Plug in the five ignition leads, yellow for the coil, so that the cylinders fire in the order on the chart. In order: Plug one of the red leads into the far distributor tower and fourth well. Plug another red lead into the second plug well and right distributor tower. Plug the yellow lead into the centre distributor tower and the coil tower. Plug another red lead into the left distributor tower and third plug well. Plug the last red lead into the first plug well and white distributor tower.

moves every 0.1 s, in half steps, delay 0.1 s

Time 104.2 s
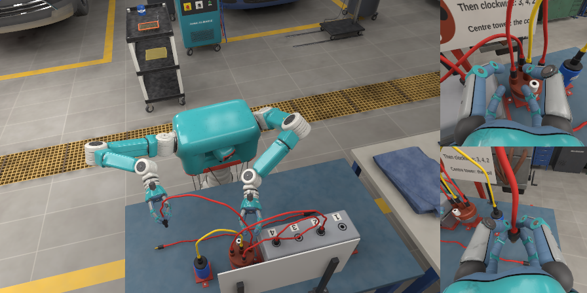C546 R434744393536538415423563495014t500492619i510500620m500520623r481500622e351732471 L515762387492527404424436488046t500529623i529500623m500469623r472500623e569715484

R554492514500496500500e530482466 L528482571522518483500
R569492518 L541490558522518481500
R579492521500496500500 L552496546524518479500e517454564
R585496520500496500500 L559504538524520479500e513460561
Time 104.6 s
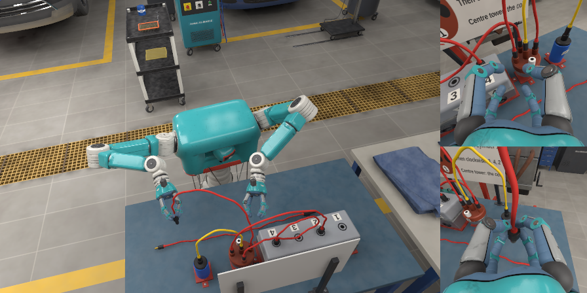C546 R446742396538538416423563494014t500492619i510500620m500520623r481500622e357729463 L521758405485543411415448489045t500529623i529500623m500471623r471500623e577704497

R585492520500496498500 L558504534524520481500e516470553
R583492523500496498500 L558504532522518481500e521484542
R581494521500496500500 L556502530522518481500e538502532
R583494521500496500500 L558504530522518481500e559526523
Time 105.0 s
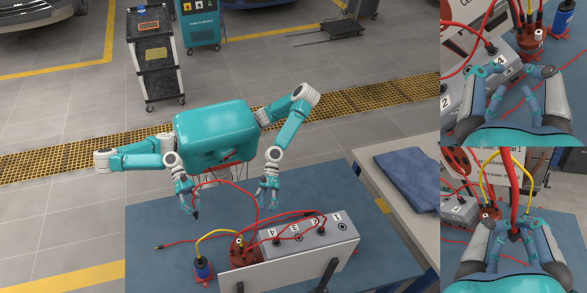C546 R462742399541538417423564492014t500492619i510500620m500520623r481500622e371725452 L532760412481558421408461493045t500529623i529500623m500471623r471500623e581697509

R587492522500496500500 L560506533524520481500
R587492522500496500500 L560508535526522479500
R585492522500496500500e584480476 L558506534524522479500
R585494522500496500500e585480482 L558506536524520479500
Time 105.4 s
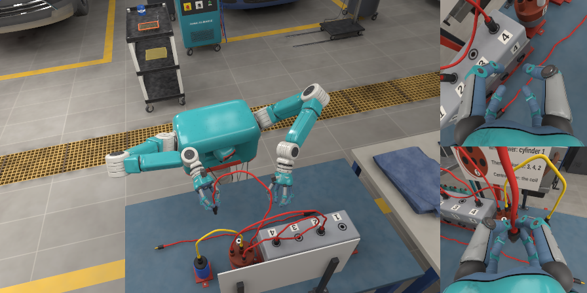C546 R483741404543538418423563489014t500492619i510500620m500520623r481500622e388721444 L547762419480575437403476502045t500529623i529500623m500471623r471500623e593704514

R587492522500496500500e585484486 L558506536524520479500
R587492522500496498500e585488490 L558506534524520481500
R587494522500496500500 L560506531524520481500
R587494522500496500500 L560506533524520479500
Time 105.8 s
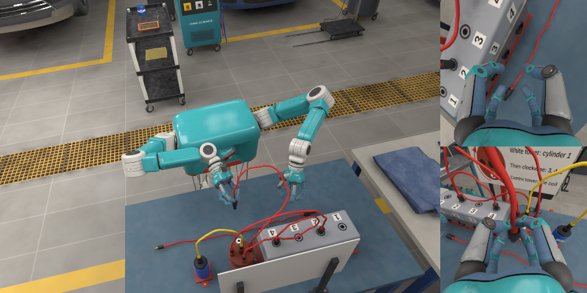C546 R502740408545538419424564487014t500492619i510500620m500520623r481500622e406718440 L560764427484587454402489513045t500529623i529500623m500471623r471500623e600709516

R585494522500496500500 L560506533524520479500
R584494516500494500500 L558506532524520479500
R584496508 L558506532524520479500e500500500
R582500495500494498500 L560510533522520479500e500500502
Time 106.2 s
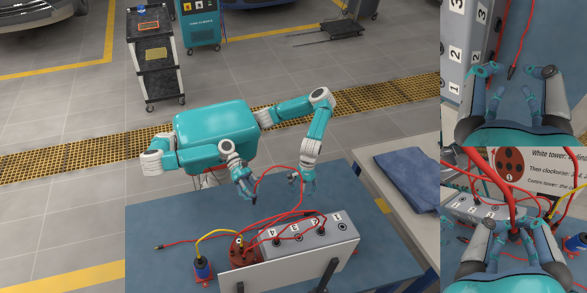C546 R521739412548538421424563485014t500492619i510500620m500520623r481500622e424717441 L573766434492596473404500527045t500529623i529500623m500471623r471500623e602711517

R579504483500494498500 L560514533522520481500
R575512469500494500500 L562526533524518481500
R572516462 L562536533524518479500
R566520458498496500500t500524480i465500466m500453458r545500460 L556542532520516482500
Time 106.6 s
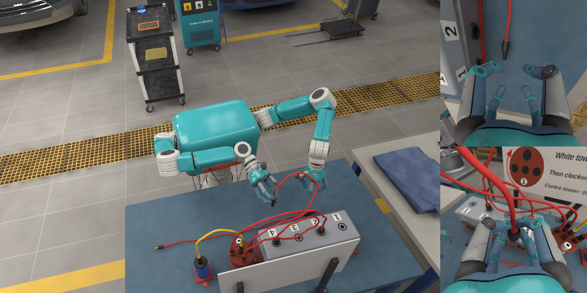C546 R536740409550538423425564483014t500492619i510500620m500520623r481500622e439721442 L585770441501599488409506540045t500529623i529500623m500471623r471500623e603712517

R558522461498496498500t500527476i462500460m500451451r547500454 L548542529517514486500
R546522462 L535534522513510488500
R535520468t500524480i465500466m500453458r545500460 L522522514509506493500e500500498
R522516477t500523482i467500470m500454462r543500464 L509508507504504496500e498496498
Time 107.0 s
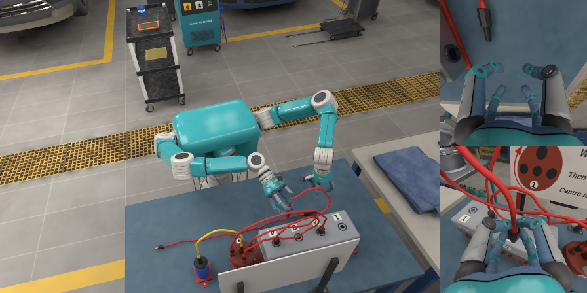C546 R552746399552538424425563480014t500492619i509500620m500520623r482500622e451728444 L598780448514599502415511552045t500529623i529500623m500471623r471500623e605715517

R513510488500500500500
R506504495
hold
hold
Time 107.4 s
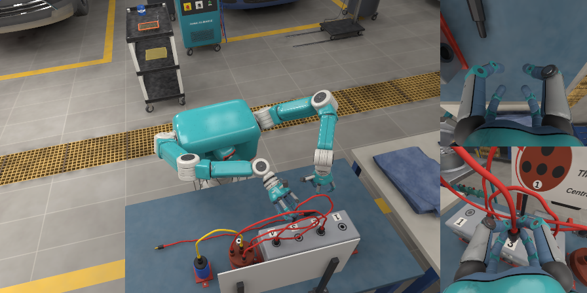C546 R555749395552538424425563480014t500492619i510500620m500520624r481500623e455731445 L599781448516599504417511554045t500529623i529500623m500471623r471500623e605715516

hold
L500496502
hold
hold
Re500510496
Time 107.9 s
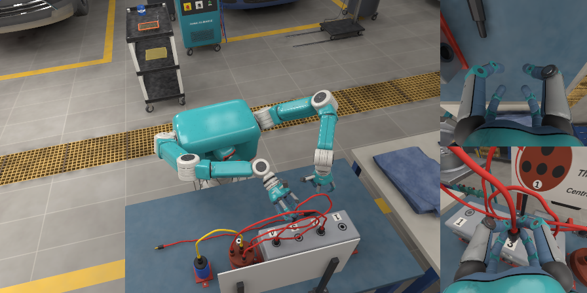C546 R555749395553538424425563480014t500492619i510500620m500520624r481500623e455731445 L599781448516599504417511554045t500529623i529500623m500471623r471500623e605715516

Re501526490
Re505536487
R498496500e503538488
R498498498e503528492
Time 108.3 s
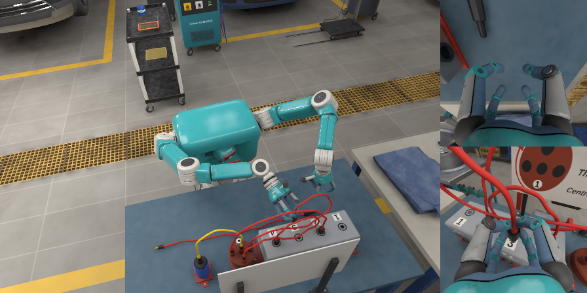C546 R555749395553538424425563480014t500492619i510500620m500520624r481500623e455736443 L599781448516599503417511554045t500529623i529500623m500471623r471500623e605715517

R502504496500500500500e506510499
R507508493
R509512489500500502500
R510516481
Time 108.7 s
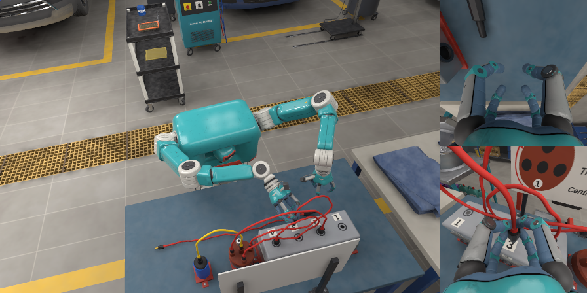C546 R556750394553538424425563480014t500492619i510500620m500520624r481500623e456739442 L599781448516599504417511554045t500529623i529500623m500471623r471500623e605715517

R511510477502500500500
R511502477
R509496475
R511496475e522516514
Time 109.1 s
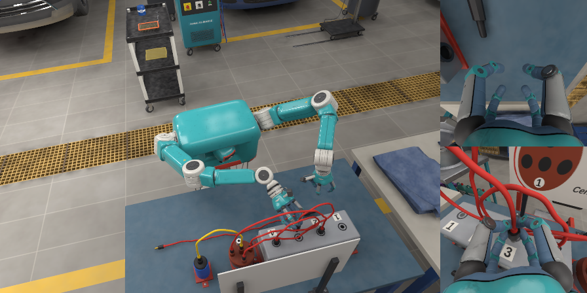C546 R558753389552540424425563481014t500492619i510500620m500520624r481500623e460742444 L599781448516599503417511554045t500529623i529500623m500471623r471500623e605715517

R510496479e524516513
R505500489e513512507
R500498498
hold
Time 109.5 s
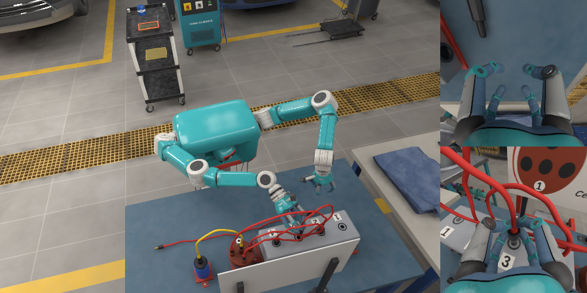C546 R560753385552539425425563481014t500492619i510500620m500520624r481500623e464744447 L599781448516599504417511554045t500529623i529500623m500471623r471500623e605715516

hold
hold
hold
R496500502500496500500
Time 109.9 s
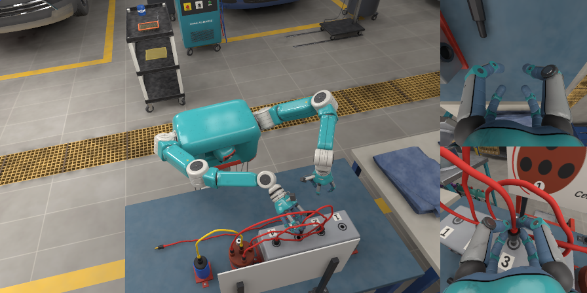C546 R560753385552539425425563481014t500492619i510500620m500520624r481500623e464744447 L599781448516599503417511554045t500529623i529500623m500471623r471500623e605715517

R494504503500490500500
R494508501500490500500
R498508500500492500500
R500508502
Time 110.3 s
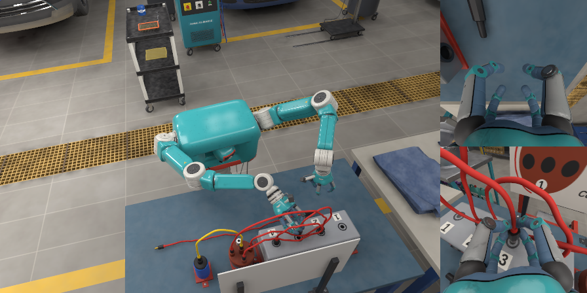C546 R559755385557540428426563477014t500492619i510500620m500520624r481500623e461745444 L599781448516599503417511554045t500529623i529500623m500471623r471500623e605715517

R500508500
R500508500
R502510500
R500510502
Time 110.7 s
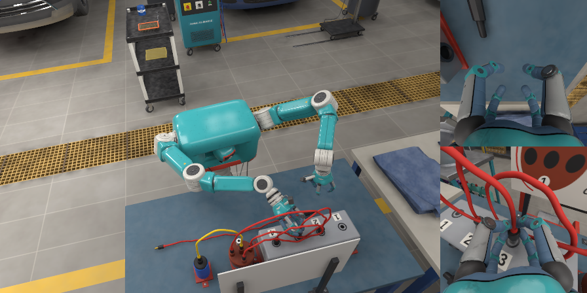C546 R560757385557540428426563476014t500492619i510500620m500520624r481500623e460747443 L599781448516599503417511554045t500529623i529500623m500471623r471500623e605715517

R498510502
R498506502
hold
hold
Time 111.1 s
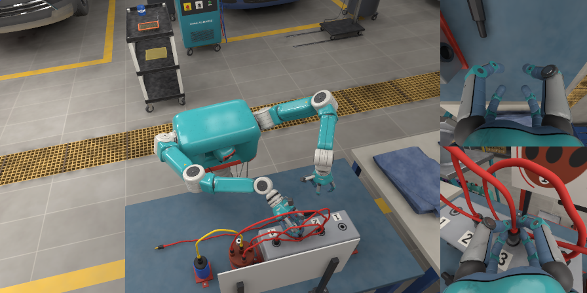C546 R560760385558540428426563476014t500492619i510500620m500520624r481500623e460748443 L599781448516599503417511554045t500529623i529500623m500471623r471500623e605715517

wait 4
R498496500
hold
hold
R498510500t500526478i464500463m500452453r546500456
R498526500500500502500t500528474i461500456m500450446r548500449
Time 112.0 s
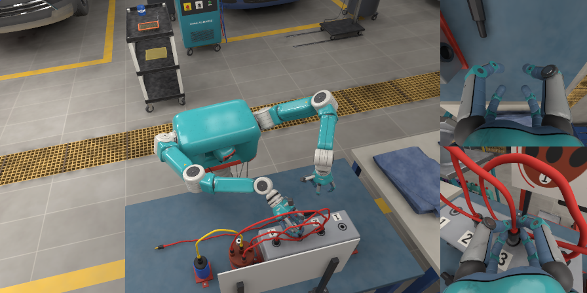C546 R560760385558540428426563476014t500492619i510500620m500520624r481500623e460748443 L599781448516599503417511554045t500529623i529500623m500471623r471500623e605715517

R500536500t500531469i460500449m500449438r549500442
R500542498502500504500
R498536498i460500450m500449439r549500443
hold
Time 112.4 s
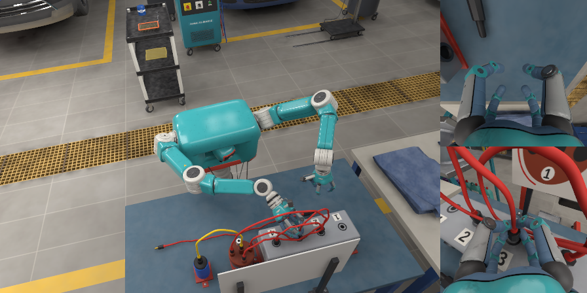C546 R560762385558539428426563475014t500492619i509500620m500519623r482500622e460750442 L599781449516599503417511554045t500529623i529500623m500471623r471500623e605715517

R498534498m500449440
hold
R498534498506502503500
R498538498
R498540498507502505500
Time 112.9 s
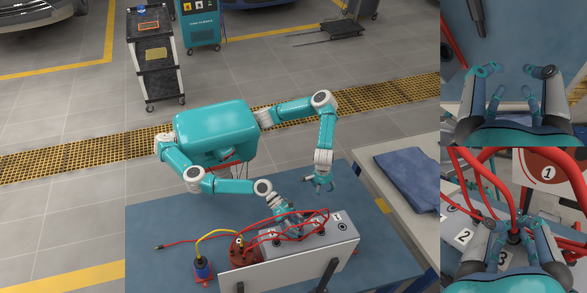C546 R560763385558539429426563475013t500492619i509500619m500519623r482500622e460750442 L599781449516599503417511554045t500529623i529500623m500471623r471500623e605715516

R498542498
hold
hold
hold
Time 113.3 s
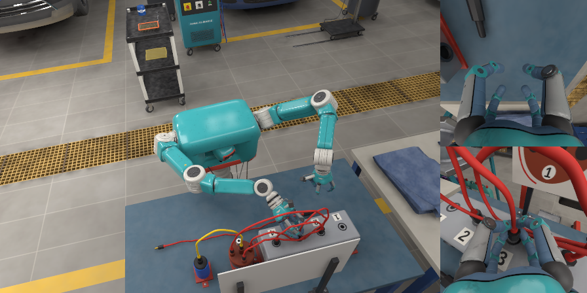C546 R560763385558540429426562475013t500492619i509500619m500519623r482500622e460750443 L599781449516599503417511554045t500529623i529500623m500471623r471500623e605715516

hold
R498534498
R498530500504502502500
R500528498
R502528496
hold
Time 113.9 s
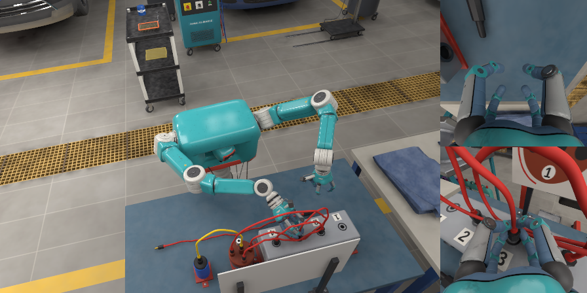C546 R560763385558540429426562475013t500493619i509500619m500519623r482500622e460750443 L599781449516599503417511554045t500529623i529500623m500471623r471500623e605715516

R500528496
R498522500
R496514502
R494514505
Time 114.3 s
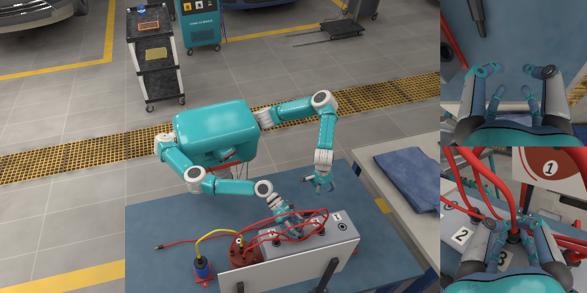C546 R560765384557541429425562476013t500493619i509500619m500519623r482500622e461750443 L599781449516599503417511554045t500529623i529500623m500471623r471500623e605715517

R493514507
hold
hold
R494514503
R496514502
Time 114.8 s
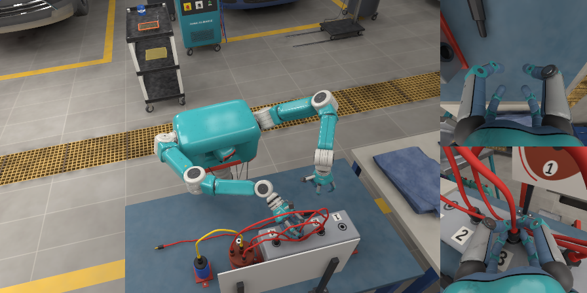C546 R560765385557541429426562476014t500492619i509500620m500519623r482500622e460750442 L599781448515599503417511554045t500529623i529500623m500471623r471500623e605715517

hold
hold
hold
R496526502
R496538500504502502500
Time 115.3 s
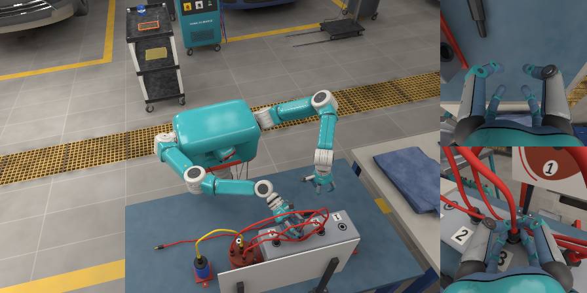C546 R560765385557541429425562476013t500493619i509500619m500519623r482500622e460750443 L599781448516599503417511554045t500529623i529500623m500471623r471500623e605715517

R498540500
hold
hold
R496526502502500502500
R496516502502500500500
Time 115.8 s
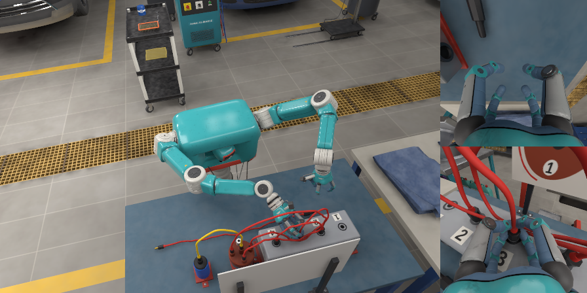C546 R560765385557541429426562476014t500492619i509500620m500519623r482500622e461751443 L599781449516599503417511554045t500529623i529500623m500471623r471500623e605715516

R496504502500502498500
R496496502
R496494502
R496494502500500498500
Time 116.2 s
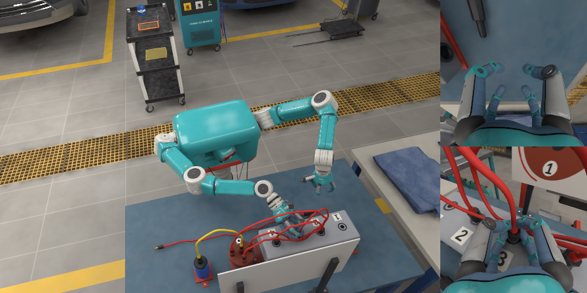C546 R560765385557540428426562475014t500493619i509500619m500519623r482500622e460751442 L599781448516599504417511554045t500529623i529500623m500471623r471500623e605715517

hold
hold
Rt500527474i463500457m500451447r547500451 L498498500t500505500i505500500m500495500r495500500
R494494505t500511490i479500482m500466475r532500478 L496498498
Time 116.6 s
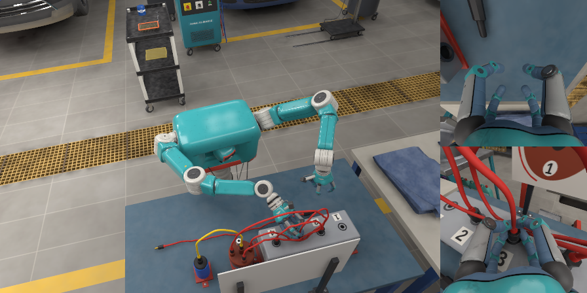C546 R560765384557540429426562476014t500493619i509500619m500519623r482500622e460751442 L599781448516599503417511554045t500529623i529500623m500471623r471500623e605715517

R491492511t500488502i508500501m500496496r502500498 L494500497i504500500
R484490520t500479504i520500504m500510500r489500501 L492500497
R472486535498498502500t500477504i523500504m500511499r489500500 L490500497
R460480551500496504500t500485503i518500503m500511500r490500500 L489500495500498500500
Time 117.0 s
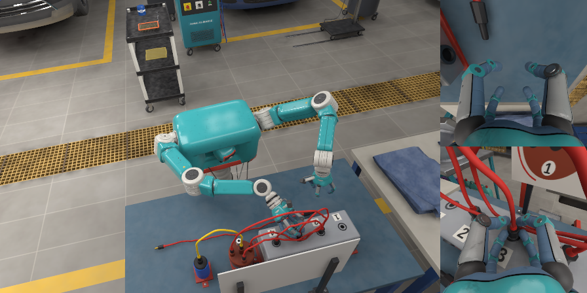C546 R558764387557540429426563476031t500479622i519500622m500523623r476500623e458750441 L598781447516599503417511554054t500534623i533500623m500466624r466500623e605715515

R452478558503494508500t500495501i507500501m500505500r495500500 L491502491
R445476565506490513500t500501500i501500500m500501500r499500500 L491504491
R439474565508488519500r501500500 L491502493
R439476561509484523500i499500500 L491500493
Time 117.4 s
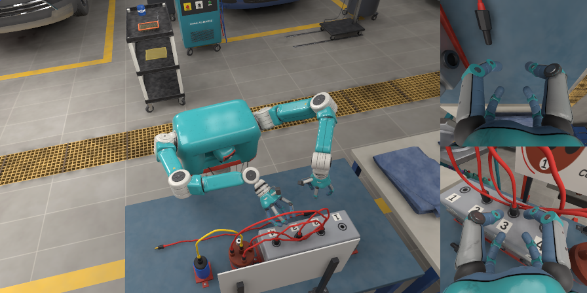C546 R549761398558545432424559473048t500469624i531500623m500531623r469500623e446746435 L596782445516599504416511553055t500534623i534500623m500466624r466500623e603715513

R439486549509482527500i499500500m500499500 L491502491500500498500
R436492540509480527500 L491502491
R435496534511480527500 L491502491
R437498529511480529500 L491500493
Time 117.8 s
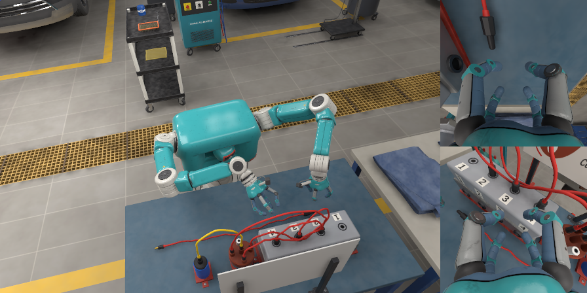C546 R533758409556562444417544465046t500471623i530500623m500530623r470500623e434740433 L594783443516599504416512553055t500534623i534500623m500466624r466500623e602715510

R437500527511480529500 L491500493500498500500
R435502528511482529500 L491502491
R432504520509482529500 L491502491
R427506512509482527500 L491502493
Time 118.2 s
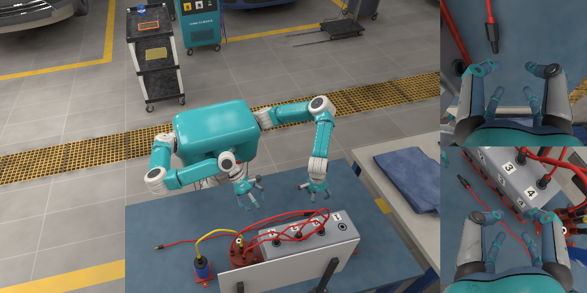C546 R519759416548577458415529457046t500471623i529500623m500529623r470500623e425737432 L592784441516599504416512552055t500534623i534500623m500466624r466500623e600715508

R417510499509484523500 L489502493
R410514488508486521500 L489500491500500498500
R407518480508486521500 L491500491
R405518477506486521500 L491500493
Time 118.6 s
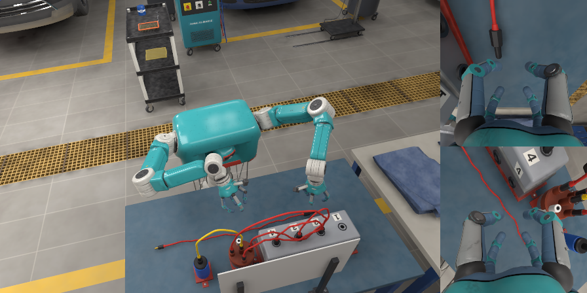C546 R501762415538587469417518448046t500471623i529500623m500529623r470500623e413737431 L590785439517598504416512552055t500534623i534500623m500466624r466500623e599716506

R402518475506486521500 L491502493
R400518473506488521500 L491502491500498500500
R402518473506488521500 L491502491
R402520473506486519500 L491502493
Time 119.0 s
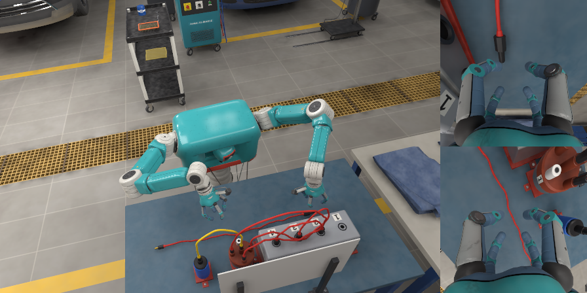C546 R479767409527593477420508440045t500471623i529500623m500529623r470500623e399739432 L588786437517598505415512552055t500534623i534500623m500466624r466500623e597716503

R402518475508486519500e444506517 L491500493
R401518475508488521500e448504518 L491500493
R402518475506488521500e456502517 L491500493500500498500
R402520475506486521500 L491502491
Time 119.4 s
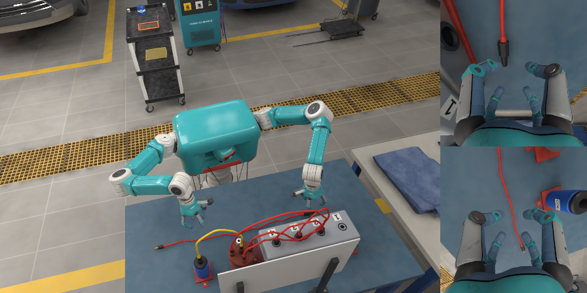C546 R458771404515598485426501433045t500471623i529500623m500529623r470500623e386741436 L587787435517598505415512552055t500534623i534500623m500466624r466500623e596717501

R404522475506486521500 L491502491
R406528475506486521500 L491502493
R411534476506486521500 L491500493500498500500
R415542478506486521500 L491500493
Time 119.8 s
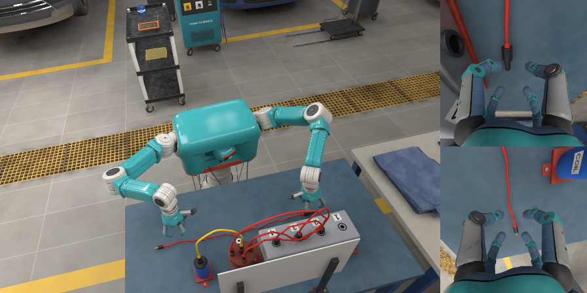C546 R437777399501600491434494425045t500471623i529500623m500529623r470500623e378742440 L585788433518598505415513551055t500534623i534500623m500466624r466500623e594717499

R427546480506486521500 L491500493
R442544485506488519500 L493500495
R459532491506492513500 L496500496
R473520495503496510500 L496498498
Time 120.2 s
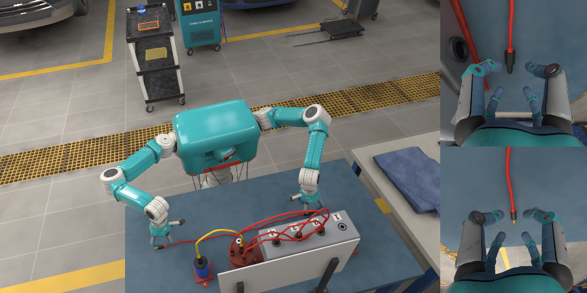C546 R422787395487599496443490418045t500471623i529500623m500529623r470500623e373746441 L583788431518598505415513551055t500534623i534500623m500466624r466500623e593718497

R488508497
hold
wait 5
R500498502
R500498502500498500500
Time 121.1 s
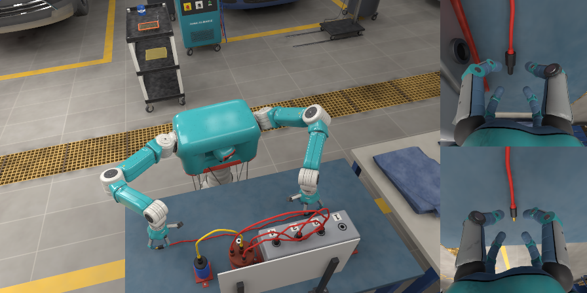C546 R420789394485599497444489418045t500471623i529500623m500529623r470500623e373747442 L583788431518598505415513551055t500534623i534500623m500466624r466500623e592718496

hold
hold
R502508504500498500500 L492508497500502498500
R506522503500496500500 L483522492500504498500e486506483
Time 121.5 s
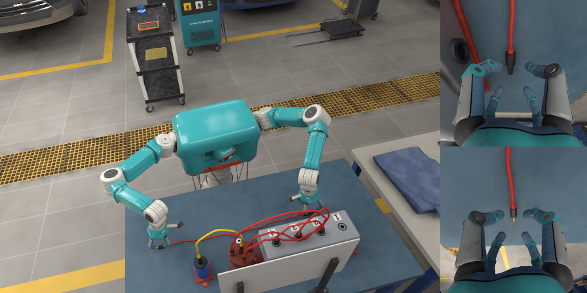C546 R420789394485599497445489417045t500471623i529500623m500529623r470500623e373747442 L583788431518598505415513551055t500534623i534500623m500466624r466500623e592718496

R510536503500492500500 L472536487500506500500e481510476
R513542505500492500500 L468542486500506500500
R511536505498494500500 L475538491500504500500
R506526503 L485530496
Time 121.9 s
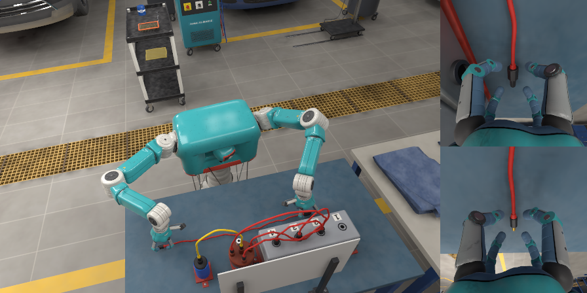C546 R422797395485599496449489415045t500471623i529500623m500529623r470500623e373750441 L578795428519598504417514554055t500534623i534500623m500466624r466500623e589720492

R504516502 L492520499
R502508502 L496512500
R500504502
R500504500 L500506500
